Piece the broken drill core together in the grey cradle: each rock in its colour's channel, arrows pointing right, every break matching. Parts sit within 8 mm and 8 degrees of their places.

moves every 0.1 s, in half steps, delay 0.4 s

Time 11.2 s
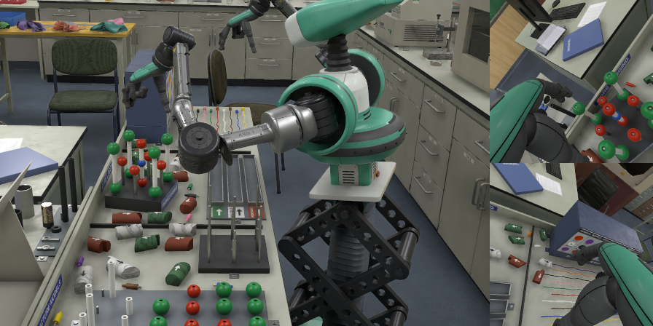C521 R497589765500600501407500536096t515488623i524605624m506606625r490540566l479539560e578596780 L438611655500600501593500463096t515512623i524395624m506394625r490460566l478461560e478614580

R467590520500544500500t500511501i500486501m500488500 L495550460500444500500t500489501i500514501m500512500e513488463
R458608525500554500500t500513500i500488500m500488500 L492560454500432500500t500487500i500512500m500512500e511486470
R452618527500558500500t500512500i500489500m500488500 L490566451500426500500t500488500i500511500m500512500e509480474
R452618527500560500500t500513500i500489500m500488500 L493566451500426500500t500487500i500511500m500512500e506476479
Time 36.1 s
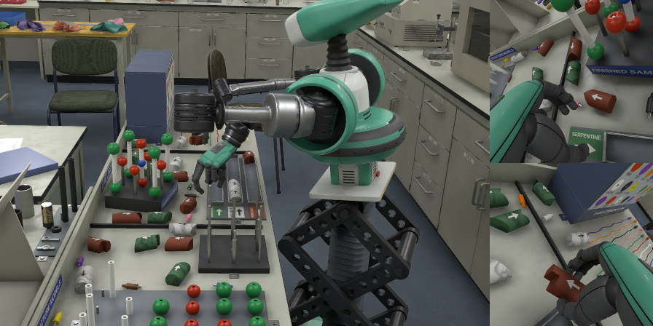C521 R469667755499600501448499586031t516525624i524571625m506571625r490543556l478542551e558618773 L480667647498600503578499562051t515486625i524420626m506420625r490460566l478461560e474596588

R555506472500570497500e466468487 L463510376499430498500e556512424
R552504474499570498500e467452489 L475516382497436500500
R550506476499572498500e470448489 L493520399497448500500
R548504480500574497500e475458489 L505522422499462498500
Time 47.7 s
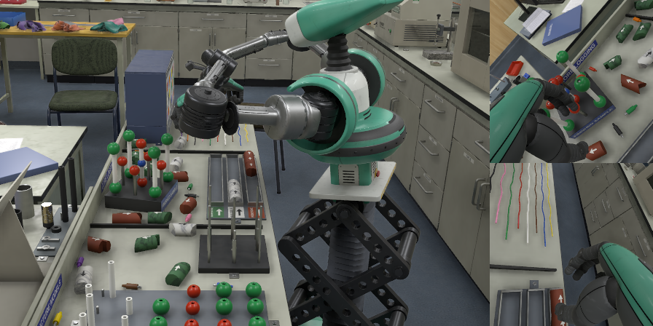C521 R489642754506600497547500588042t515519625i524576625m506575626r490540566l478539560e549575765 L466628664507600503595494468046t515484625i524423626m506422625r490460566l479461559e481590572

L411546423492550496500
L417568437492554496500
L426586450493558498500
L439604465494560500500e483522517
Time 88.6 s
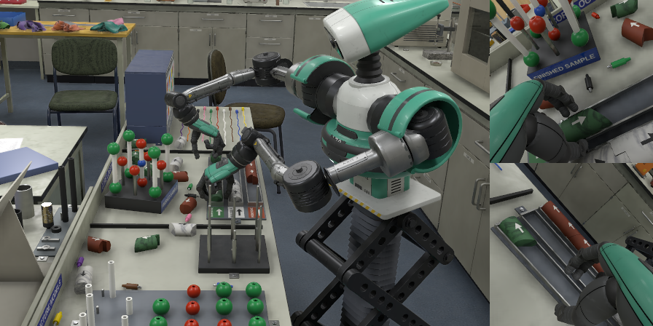C521 R473668718499600501594500534043t515518624i524576625m507576625r490540566l478539560e521601741 L485679663499598519600500505041t516481624i524424626m506425625r490457556l478458551e541633574

R488494442500476500500e464500476 L484472482499504498500r500500504
R486492431500472500500e456494469 L465480465499510498500r500500502l500500502
R482492421500470500500e448490458 L446484436497518500500r500500502e494470447
R481494413500468500500 L436484410497526500500r500500502e495458426
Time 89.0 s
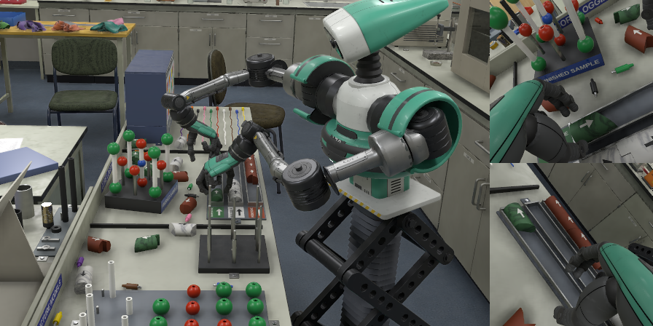C521 R471667709499600501589500545051t515514624i524580625m507580626r490540566l478539560e516602738 L485673662499598519600500505043t515482625i524424626m506424625r490458560l478459554e540632573

R482494411500466500500 L439480392497530500500r500500502l501500501e506458414
R482496411500464500500 L451482384496532501500r500501501e518472414
R482498411500466500500 L469488380496534501500r500501501e528484413
R482498411499466498500e452486431 L479488379497534503500l500501501e534488416
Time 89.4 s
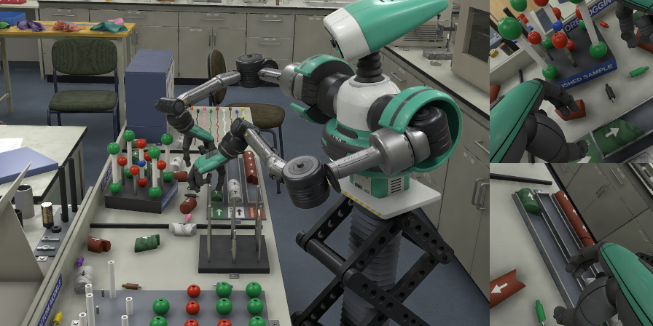C521 R468666696499600500579501561051t515514624i524580625m507580626r490540566l478539560e508601732 L479669655501598517600500499043t515482625i524424626m507424625r490459564l478460558e539628567

R482498411497466500500e456474427 L487490377497534503500e540492421
R480498412498464501500e460464422 L494492376496534501500e545502430
R482500411500464500500e466462416 L503496374496532501500
R481500413500466500500e471464414 L507496376494532502500
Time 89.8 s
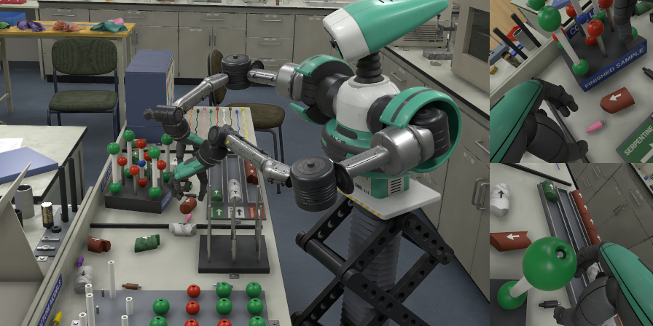C521 R464665677499600501562500578051t515514624i524580625m507580626r490540566l478539560e497600720 L469666632504599514597500476043t515482625i524424626m507424625r490460566l479460558e542621550

R480500412498466501500 L512494375494532502500
R481500413498466501500 L518498377494532502500
R482502411500464500500 L524498377497530503500
R482502411500464500500 L528500379497528503500
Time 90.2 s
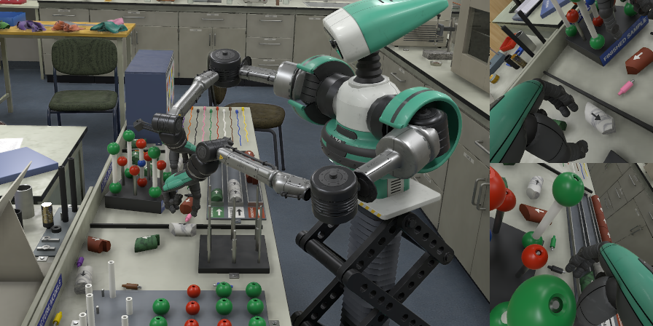C521 R459665657500600500538500593051t515514624i524580625m507580626r490540566l478539560e488593704 L467664604505599510588500452043t515482625i524424626m507424625r490460566l478461559e550621535

R483506412500466500500 L534500379497526503500
R483506412498466501500 L541502381497526503500
R483506412498464501500 L549502385497526503500e551494467
R482506411498464501500 L556502390495524504500e554490467
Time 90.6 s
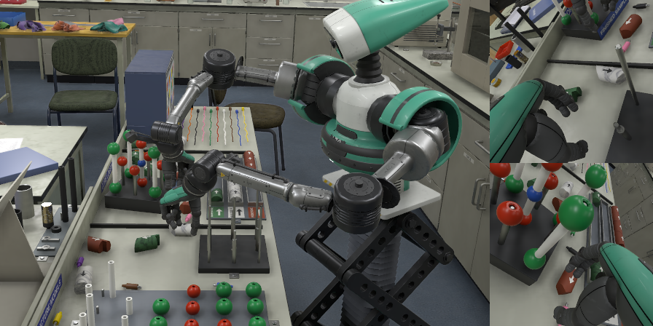C521 R455665639500600500514500599051t515514624i524580625m507580626r490540566l478539560e484591687 L470664578504600506575501434043t515482625i524424626m507424625r490460566l478461559e560621524

R481508413500466500500 L565502395495522504500
R481512413500466500500 L576504401496520501500
R483516418498468501500 L582504414498520501500
R484518422498470501500 L587504429498518501500
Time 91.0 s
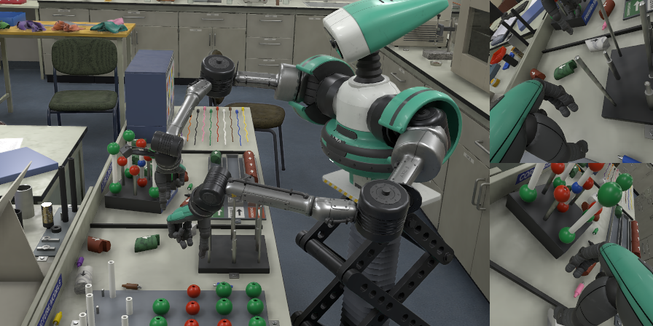C521 R451666623500600500492500600051t515514624i524580625m507580626r490540566l478539560e483592670 L477664556503600504564501423043t515482625i524424626m507424625r490460566l478461559e571621517

R487518438498474501500 L578502450498514501500
R490516454498480501500 L564500467497510500500
R492512475498488501500 L540500485499506498500
hold
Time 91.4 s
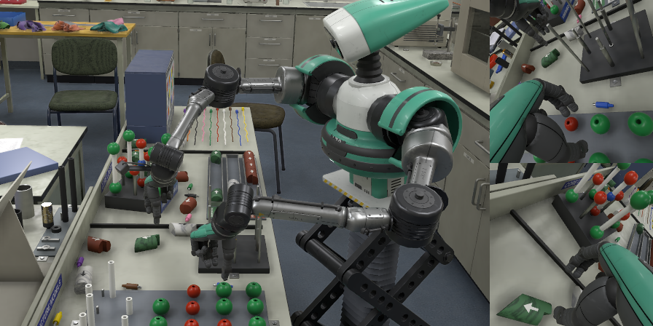C521 R447669603501600500466500594051t515514624i524580625m507580626r490540566l478539560e486595654 L493665534500600501551501414043t515482625i524424626m507424625r490460566l478461559e584620511

hold
hold
R500508500 L501498502
R500520500
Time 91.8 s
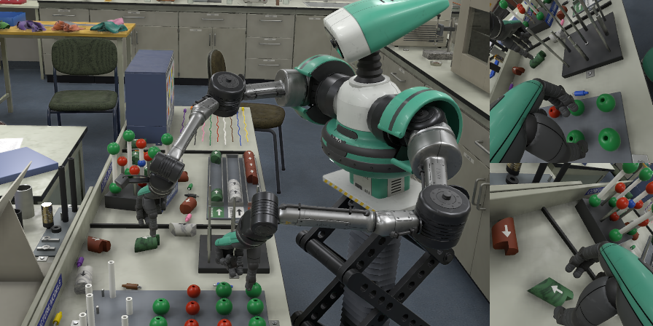C521 R445672594500600500455500589051t515514624i524580625m507580626r490540566l478539560e490599645 L505665527499600500545500411043t515482625i524424626m507424625r490460566l478461559e596619508

R500530500
R497534500t500504500i500497500m500497500 L500500500
R497534500t500506500i500492500m500491500
R500530500t500506500i500489500m500493500
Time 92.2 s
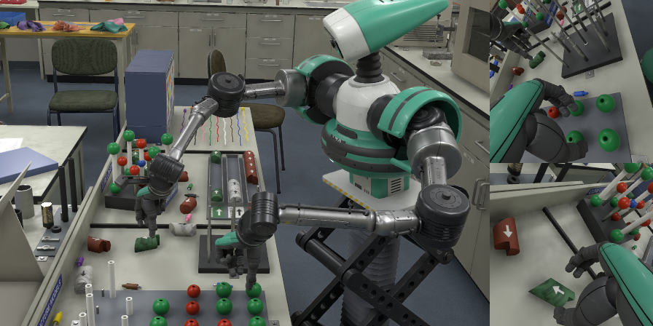C521 R444673595500600500455500589051t515514624i524580625m507580626r490540566l478539560e490599645 L505665528500600500545500411043t515482625i524424626m507424625r490460566l478461559e596619508

R501520502t500505500i500495500m500494500
R501512502t500504500i500496500m500496500
R500506500t500504500i500501500
R500502500t500501500i499499500m500499500
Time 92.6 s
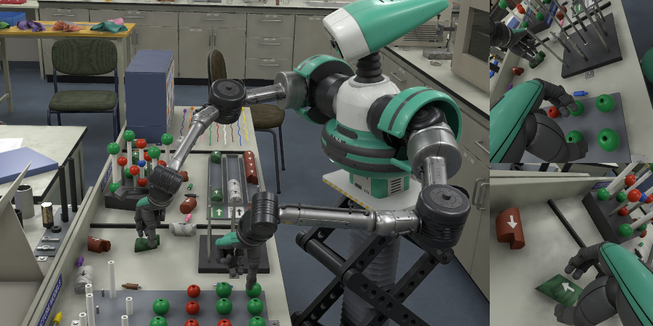C521 R444680595500600500455500589045t515517624i524577625m507577626r490540566l478539560e490603643 L505665528500600500545500411043t515482625i524424626m507424625r490460566l478461559e596619508

Rt501511498i499494499m499494498r500500499l500500499
Rt502522494i498489497m499489496r500500497l501500497
R500498500t502524493i499488497m499488495 L500500497t500503500i500498500m500498500
R500486500t501521494i499490497m500490496r500500497l501501497 L504502480500500503500t500504500i500496500m500496500
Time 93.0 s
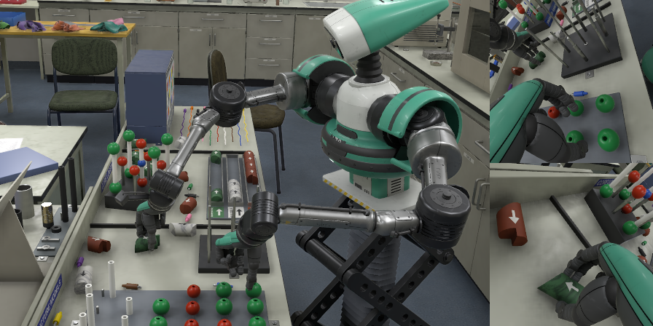C521 R444683595500600500455500589035t515521625i524571625m507570626r490540566l478539560e491605643 L505665528500600500545500411043t515482625i524424626m507424625r490460566l478461559e596619508

R502472499i499489498m500489497r500500497l501501497 L510504463498502504500e512492495
R500456500t501519495i499490498m500490497 L512506456498502504500e512490495
R503448500t501518495m500491497r500500497l500500498 L510506460498500504500
R508440506t501516496i499491498r500500497l500500498 L506502476
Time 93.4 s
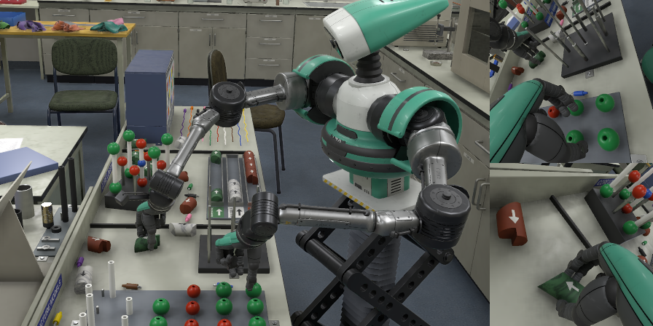C521 R444683595500600500455500589031t516523624i523570625m506569625r490540564l479539557e491605643 L505665527500600500545500411043t515482625i524424626m507424625r490460566l478461559e596619508

R519438513t501514497i499493499m499493498l500500498 L504500492498500501500
R527426519t500513497r500501498l500501498
R534414524t500512498i500494499r500501498
R539406527t500511498m500494499l500501499e495430541
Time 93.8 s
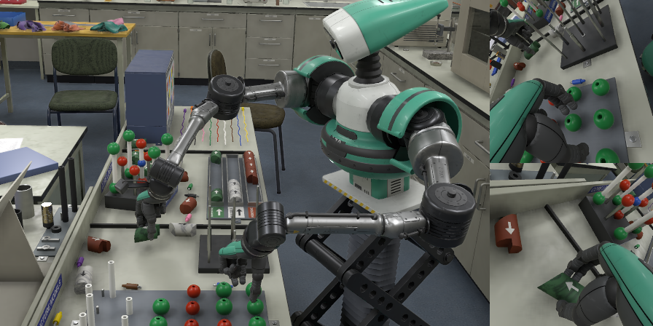C521 R444675594500600500455500589032t515523624i524569625m507569625r490540561l479540554e490601645 L506667520497600499544501410050t515486624i524420626m507420625r490460566l478461559e598617507

R542404527t500510498i500495498r499501499l500501499e504418533
R540404526t501509498i499496499m500495499e514414532
R540406526t501508498i499497499m500496498r499502499e521416527
R538408526t501508499e522426529
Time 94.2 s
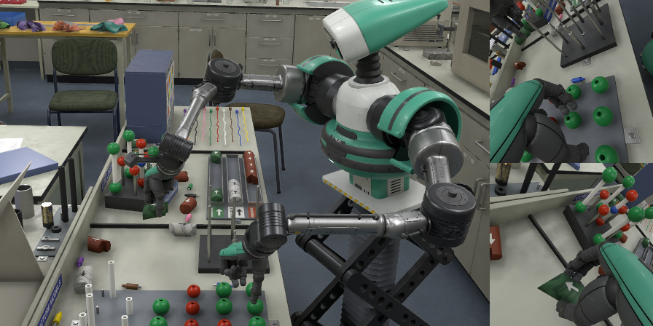C521 R449661598500600500455500589032t515523624i523569626m506569625r490541558l479541552e487591652 L507667518496600499544500410050t515486624i524420626m507420625r490460566l478461559e599617507

R534416524t500510498i500496499e524434525
R527434519t501513497i500494499m500494498e523448517
R520450514t501515497i500493499m500493498e518462509
R511474507t501515497
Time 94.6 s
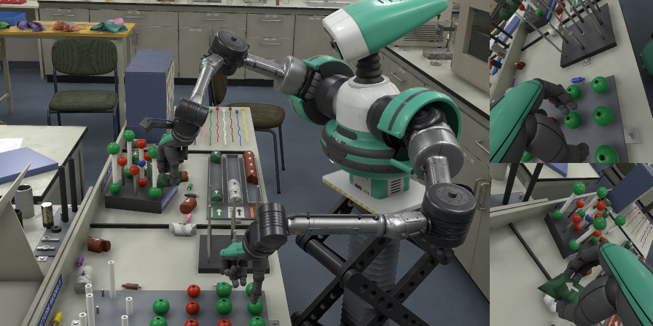C521 R459639603500600499455500589033t515522624i523569625m506569626r490542556l478542551e489574659 L507667518496600499544500410050t515486624i524420626m507420625r490460566l478461559e599617507

hold
Rt501513497
Rt501512498i499494499m499494499
Rt501510499i499495499m499495499
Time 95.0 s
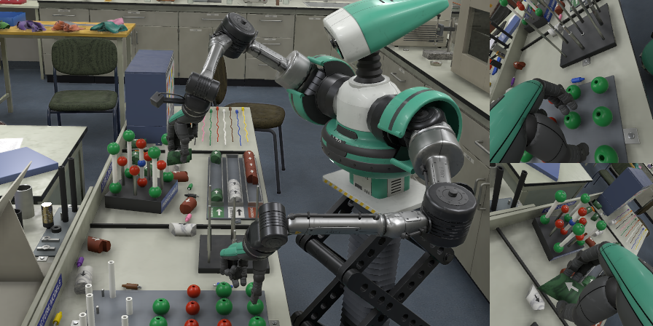C521 R464628607500600500455500589032t515522624i524569625m507569625r490543556l478542551e494563664 L507667519496600499544500410050t515486624i524420626m507420625r490460566l478461559e598617507

R503498500501500502500t501509499i499496499 B501500495
Rt501508498m500496498 B502500485
Rt500506499i500497499m500497499r500500501l500500501 B503500472
R497500503t500505499i500498499m500498499r500500502l501499502 B504499461
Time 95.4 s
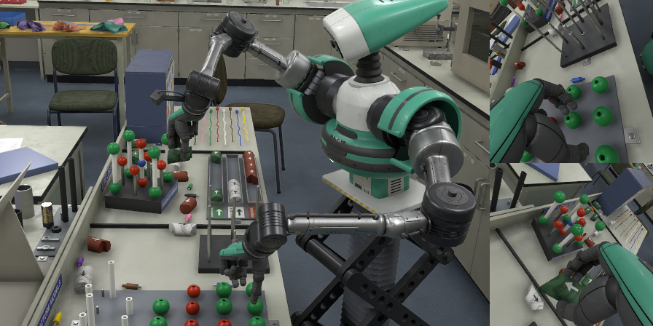C521 R464627607500600500455500589032t515522624i524569626m506569626r490543556l478542551e494562664 L507667518496600499544500410050t515486624i524420626m507420625r490460566l478461559e598617507

Rt500507498m500497499r500499503 B505499451
Rt501510498i499496499m500496499r500500501 B506499442
Rt501513497i499495499m500495498r500500499l500500499 B507499434
Rt501516497i499492499m500492498r500501498l500501499 B508499427
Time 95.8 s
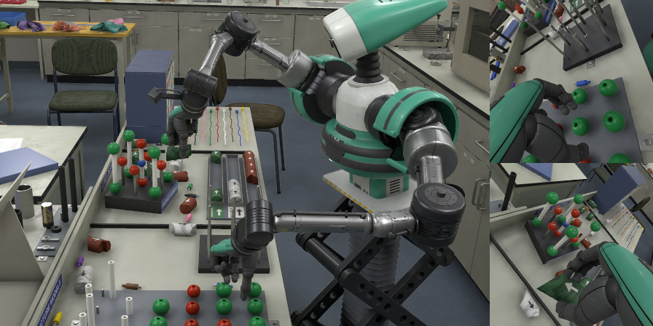C521 R462626613500600500460499591033t515521625i524569625m506569625r490542557l478542552e495562667 L500667523496600499540501408050t515486624i524420626m507420625r490460566l478461559e593617507

Rt501518496m500492497 B509499422
Ri499492498l500501499 B509499418
Rt501515497r500501499 B509498417
Rt501512497i499494498m500494498 B509498416
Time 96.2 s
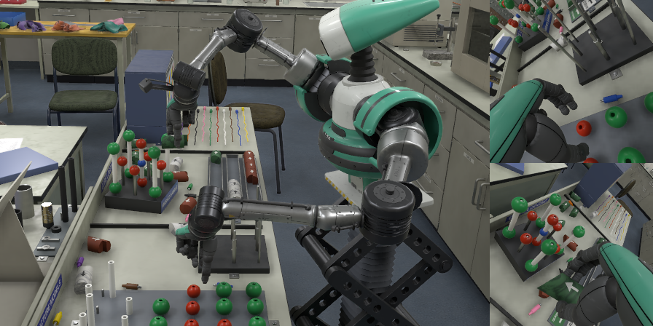C521 R458627635500600500476500597032t515522624i524569625m506569625r490542558l478541553e499562682 L480667539496600500523500403050t515486624i524420626m507420625r490460566l478461559e571617508

Rt501511498 B509498418
Ri500495499m500495499r500500499 B509499421
Rt501512498 B508499426
Rt501513497 B508499432
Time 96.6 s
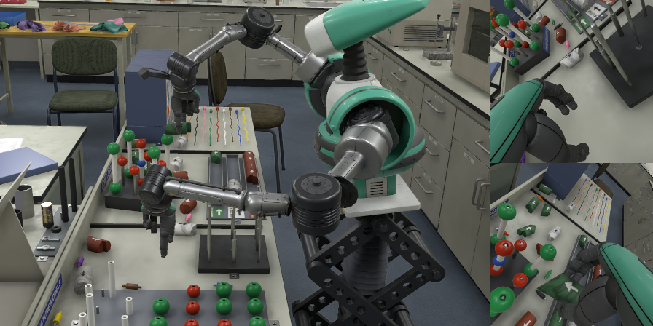C521 R458627665500600500499500600032t515522624i523569625m507569625r490543557l478542551e509562701 L458667567496600500500500400050t515486624i524420626m507420625r490460566l478461559e539617515

B507499439
Rt501511498 B506499449
Rt501510498 B504499459
Ri499495499 B503500470
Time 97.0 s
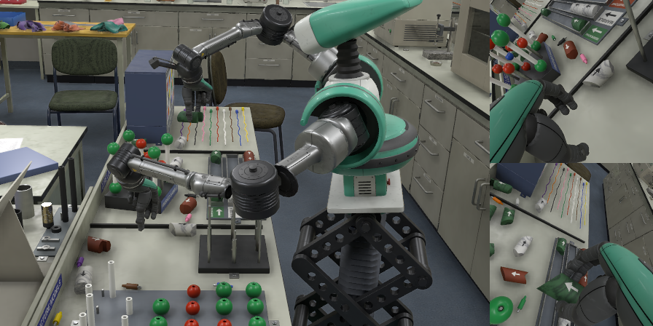C521 R465627693500600500521500598032t515522624i524569625m507569626r490543556l478542551e523562717 L443667597497600501478500402050t515486624i524420626m507420625r490460566l478461559e510617529

Rt501509498m499495498 B502500481
B501500492
hold
Rt500512498m500495498
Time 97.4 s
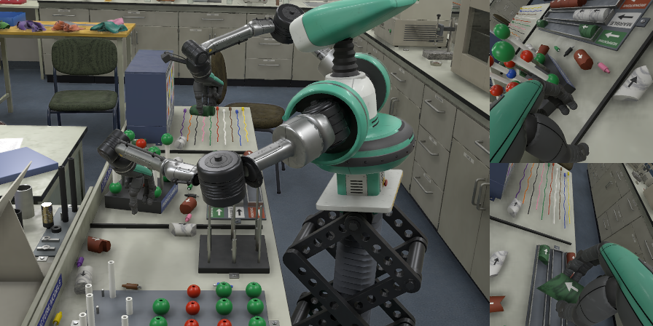C521 R473627710500600500534500594032t515522624i524569625m507569626r490543556l478542551e534562726 L437667618497600501465500406050t515486624i524420626m507420625r490460566l478461559e493617542

Rt501514497i499494498m500494498
Rt501515497i499493499
Rt501514497
Rm500493498 L500500500
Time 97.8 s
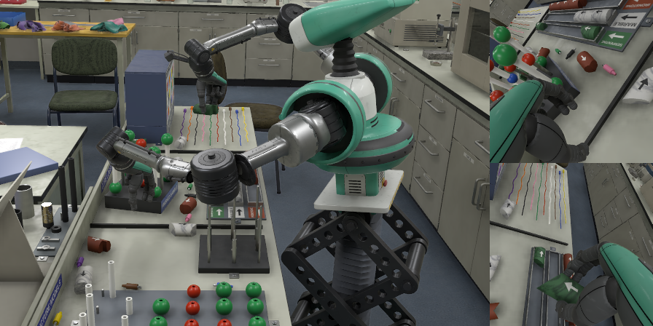C521 R474627712500600500537500593033t515522624i524569625m506569625r490543556l478542551e537562727 L437667621497600502463500407050t515486624i524420626m507420625r490460566l478461559e489617545

hold
Rt500512497i500494498m500494498
Rt500511498
Rt500510499i500495499m499495499
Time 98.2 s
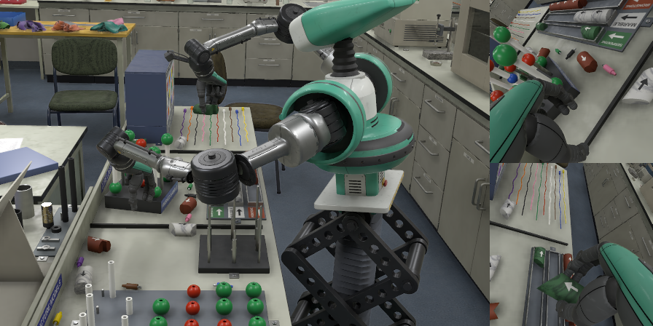C521 R474627712500600500537500593032t515522624i523569626m506569625r490543556l478542551e537562727 L437667621497600502463500407050t515486624i524420626m507420625r490460566l478461559e489617545

R502512506500510500500t501511498 L490494482501500502500
R504532517500524500500t501513497i499495499 L474486457502500506500
R507554530500542500500t501511498i499495499m500495498 L452486425502500509500
R508572540500556500500t501508498i499496499m500496498 L436494400503500510500
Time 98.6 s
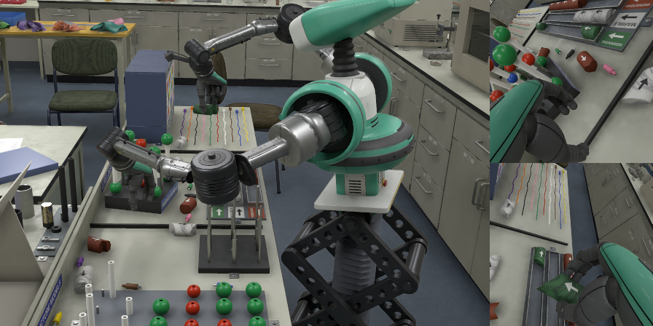C521 R474627712500600500536500593032t515522624i524569625m507569625r490543556l478542551e537562727 L437667621497600502463500407050t515486624i524420626m507420625r490460566l478461559e489617545

R510582546500562500500t501507499r500500501 L432506392505500512500
R512584548500564500500i500497499l501499501 L435520395505500512500
R512582548498566501500t501510498i500496499m500496499 L449532415503500510500
R512582548498566501500t501512498i499495499m500495499 L464538442501500507500
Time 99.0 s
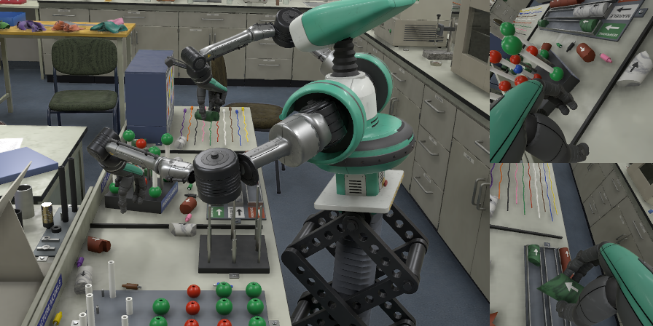C521 R475634716500600500555500583032t515522624i524569626m506569626r490543556l478542551e535566728 L429665611492600503463500407050t515486624i524420626m507420625r490460566l478461559e490616543

R512580545500562500500t501514498i499494499r500500499l500501499 L481530469
R511576541500558500500t501513497m500494498e492550509 L492514488
R509564535500550500500 L499502498500500503500
R506550526500538503500t500509498i500495499m500495498
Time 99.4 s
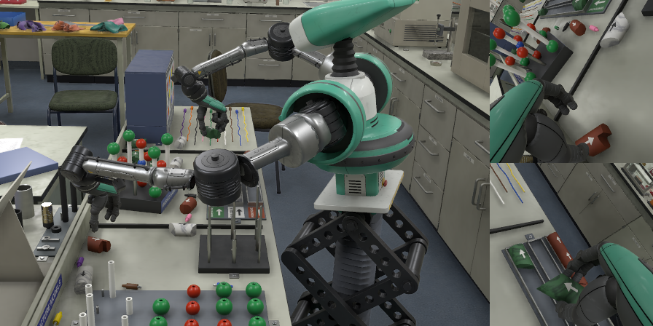C521 R478652726500600500587500550033t515522624i524569625m506569625r490543557l479541552e532577731 L417669591485599507463501407050t515486624i524420626m507420625r490460566l478461559e491617543

R506530516501524502500t500508499m500496499 L502500499
R504512507
Ri499496499
hold
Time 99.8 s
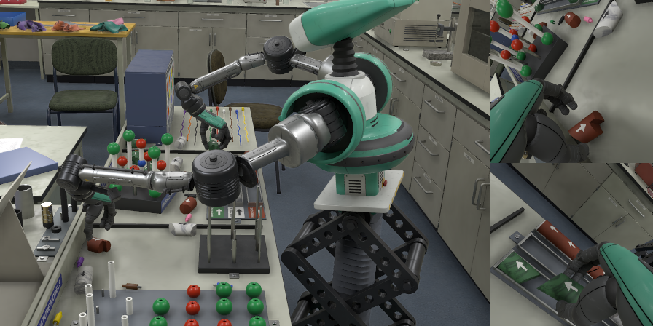C521 R479666733501600500599499516032t515523624i523569626m507569625r490543556l478542551e530588734 L415672589484598507463501407050t515486624i524420626m507420625r490460566l478461559e490618545

Rt501507498i499497499r500500501l501499501
Rt501506499m500497499
R502500499r500499502l501499502 L500500500
R506506500503502503500t500509499m500496499 L498510504e495496504
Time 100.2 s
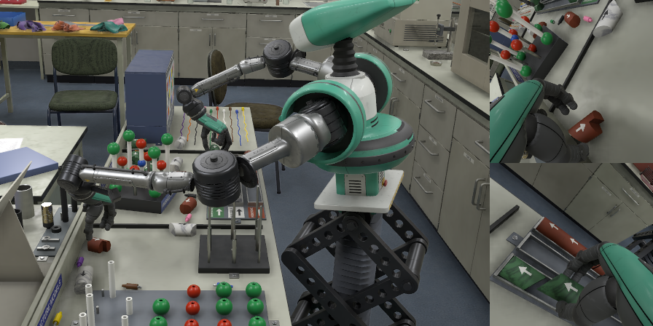C521 R480670735500600500600500505033t515522625i524569626m507569626r490543556l478542551e530591735 L415673589483598507463500407050t515486624i524420626m507420625r490460566l478461559e490618544

R511512501504504505500t500513497i500495499m499495498 L495522507499502498500
R510516502i500494499m499494498r500501499l500501499 L494530508
R504520502 L494532508t500495500i500504500m500503500
R501524502t501511498r499501498 L495530504t500494500i500509500m500509500
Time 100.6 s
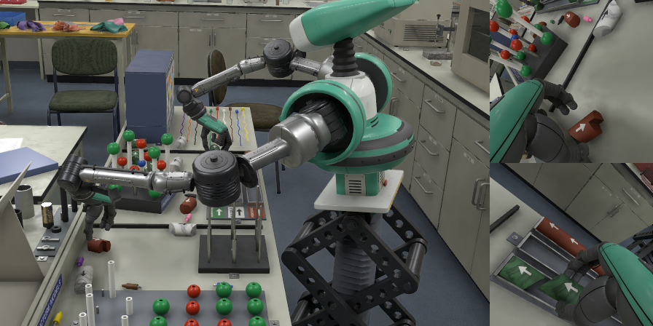C521 R480670735500600501600500506033t515521625i523569625m507569625r490542558l479541552e530591735 L415673589483598507463500407050t515486624i524420626m507420625r490460566l478461559e490618544

R498524501 L496526501t500494500i500510500m500510500
R500522506l500500499 L497518500t500495500i500506500m500505500
R501518507t501508499i499496499m500496499 L498512501t500496500i500503500m500504500
R502514509t500502500i500499500m500499500l501500500 Lt500496500i500500499
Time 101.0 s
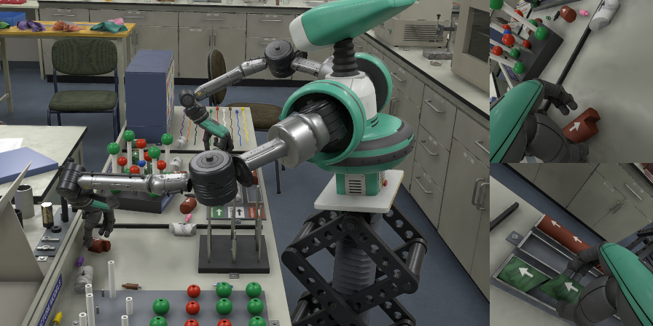C521 R482674735498600502600502504032t515522624i524569625m506569625r490543557l478542552e531592736 L413679591484599507462500408047t515484625i524422626m507422625r490460566l478461559e488619548

R501508507t500499500i500501500m500501500l500500501 Lt500494499i500505499m500504499
Ri500502500m500502500 Lt501483496i499510498m499508497r500500497l501499498
Rt500499500i500503500m500502500 Lt502475492i498514496m499512495
Rt500497500i500503500m500503500 Lt502478493i498512497m499511496r500500497l501500497
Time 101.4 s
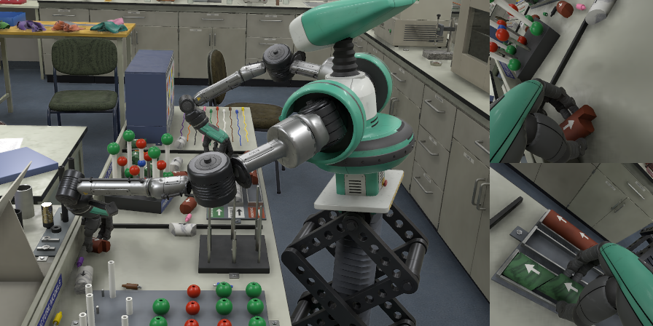C521 R481678736498600502600502504032t515522624i524569625m506569625r489543556l478542551e530595735 L413682591484599507462500408035t515479625i524429626m507429625r490460566l478461559e487621550

Ri500505500m500505500r500500502l500500501 Lt502480495m500511497r500500497l500500498
Rr501497504l501498503 Lt502482496i499511498m500509498r500500497l500500498
Rr500499505l501499503 Lt502483496i499510498r500500497l500500498
R500496500r500499503l501498506 L500498500t501484497i500508499m500507498r500500497l501499498
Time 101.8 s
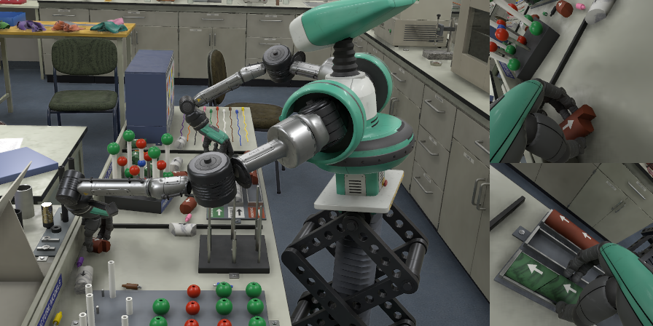C521 R481679737498600502600502504036t515521625i524571625m506571626r489543556l478542552e530595735 L413683591484599507462500408031t515477624i523431625m506431625r490460564l479460557e487621550

R500486500r500498504l501499504 L502486499t501487497i500507498m500506498l500499498
R500472500r500498504l501499504 L504472499t501489498i500506499m500505499r500499497l500499498
R502458499 L507456496t501491499i499505499m500504499l500500498
R504450499 L511446501501498502500t501493499i499503499m500503499l500499498
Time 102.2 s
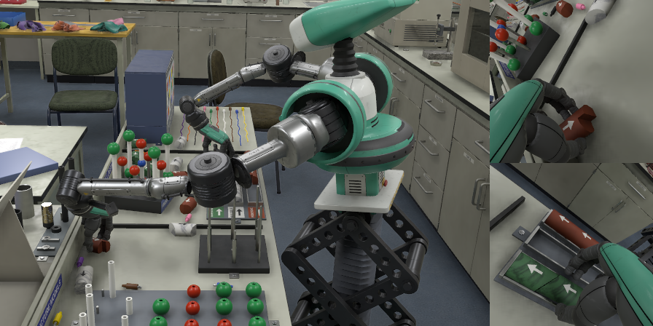C521 R482679737498600502600502504042t515518625i524575625m506575626r490541560l478540554e530595735 L413683591484599507462500408031t515478624i523432625m506432625r490460561l479460555e487621550

R502458499r500501501 L519442513501490502500t501494499m500503499r499498500l500499500
R502472499r500501501 L529442531500480500500t500495499i500503499m500502499r499499501l500500501
R502484499 L544440549500470500500r500499502l500501502
R501486502 L559436563502464499500t500492498
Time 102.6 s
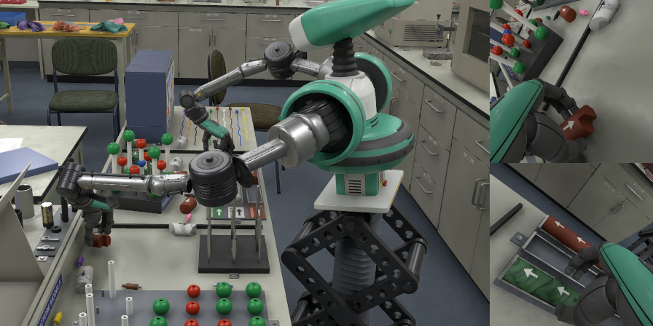C521 R481675737498600502600502504043t515518625i524576625m506576626r490539565l479539559e531593736 L413678590484599507462500408032t515478624i524432626m507431626r490459558l479459553e488619547

L569440572502464499500t501489498i499505499m499504499r500499500l501500500
L573446577502466499500t501488498m499505499r500499498l501499499
L576454580502468499500t501486497i499507498m499506498l500499498e525470474
R500500500 L574458581502468499500r500499498
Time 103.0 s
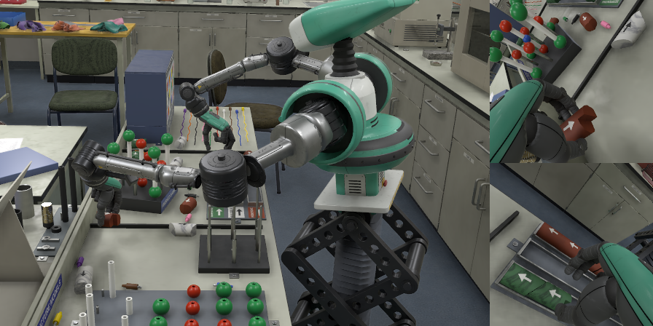C521 R482668737498600502600502504043t515518625i524576625m506576626r490540566l479539560e533589737 L421665597483598504477500403033t515479625i524432625m507431625r490458559l478459553e494615538

L572464581502468499500t501488498i499507499m500506498
L570468579502468499500l500500499
L566470578502468499500
L566472578502466499500t501489498m500505499r500500499
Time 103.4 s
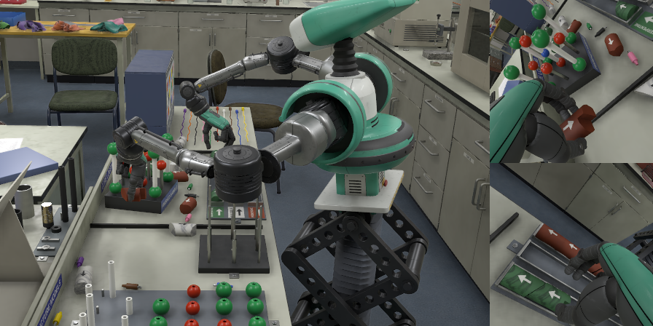C521 R482667737498600502600502504043t515518625i524576625m506576626r490540566l479539560e533589737 L436655612483598500501500400032t515478624i524431625m506431625r490457557l478458552e501609530

L566474581502466499500t501491498i499505499m500504499
L567476582500464500500t500492499i499504499m500503499
L570478585500462500500t500494499i500503499m500502499r500501501l501500501e439514570
L572482588500458500500t500495499r500501502l501501502
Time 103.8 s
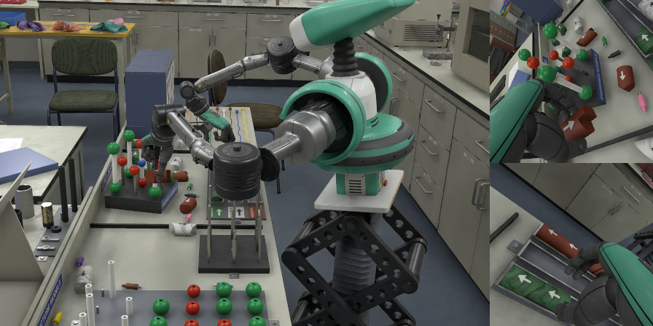C521 R482667737498600502600502504043t515518625i524576625m506576626r490540566l479539560e533589737 L450648628483598496524500403032t515478625i524432626m506431625r490457556l478458551e501608531

L571484589500456500500r500501503l501501503
L572490591500454500500t500493499
L574496590500454500500t501490498i499504499m500504499l500500501
L575504588500452500500t501488498i499505499r499500499l500499499e460504663
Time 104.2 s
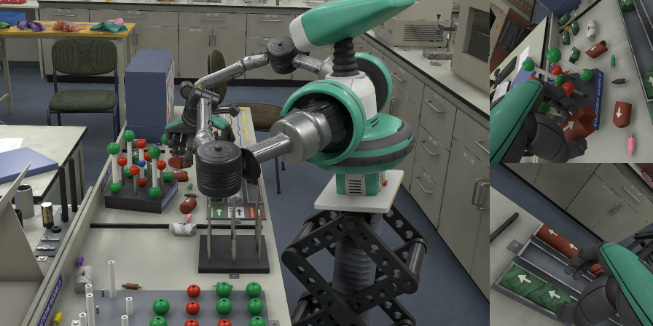C521 R482667737498600502600502504043t515518625i524576625m506576626r490540566l479539560e533589737 L464644644485598492548500412033t515479625i524431626m506431625r490457556l478459551e491611541

L575512588502450499500i499506499m500505499r499499498l500499498e476480663
L574522587500450500500m500505498e490460658
L572534581500450500500r500499498e506452652
L571544574500450500500t500491498l500500499e521456642
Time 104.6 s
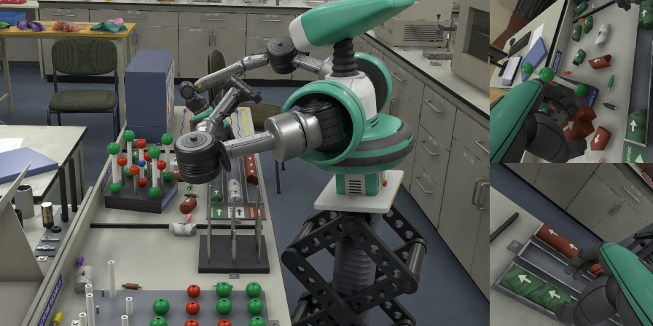C521 R482667737498600502600502504043t515518625i524576625m506576626r490540566l479539560e533589737 L479643662488599487573500432032t515479624i524431625m506431625r490458559l479459554e478615567

L567556566501452502500t500492499i499505499m500504499e535464631
L563564562501454502500m500503499e546478619
L558570553502458499500t501492499i500504499r500500501l501500501e549510598
L551568541502464499500t501492499r500501501e548540575
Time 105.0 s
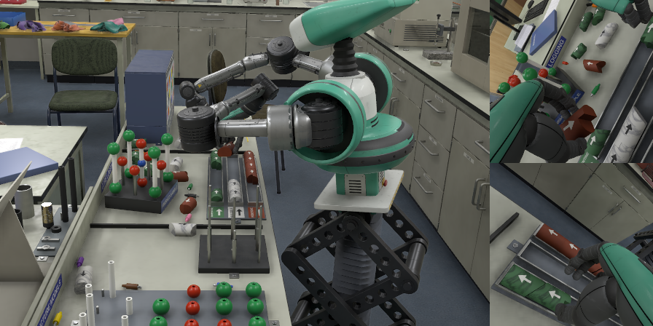C521 R482667737498600502600502504043t515518625i524576625m506576626r490540566l479539560e533589737 L494649679493598484592500462032t515478624i524431626m507431625r490457557l478459552e476609600

L540558529502472499500t501493499r500501502e541544552
L528544518502482499500t500494499i499503499m500502499l500501502e530528535
L515524508502490499500r500501502e516512518
Lt500495499l500501502e505506506
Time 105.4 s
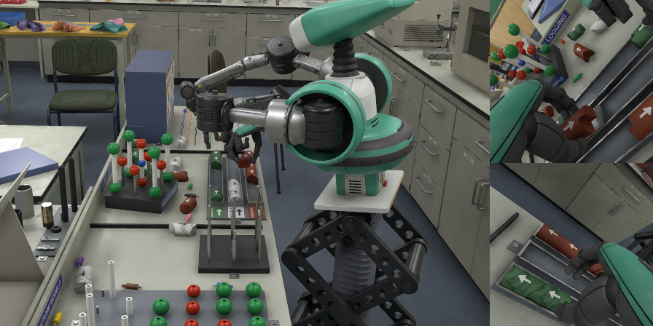C521 R482667737498600502600502504043t515518625i524576625m506576626r490540566l479539560e533589737 L506660689498598482599501489032t515479625i524432626m507431625r490457556l478459551e484605624

Lt500493499
Lt501491498i500505499m499504499l501500500
Lt501488498r500499498l501499498
Li499506499m499505499
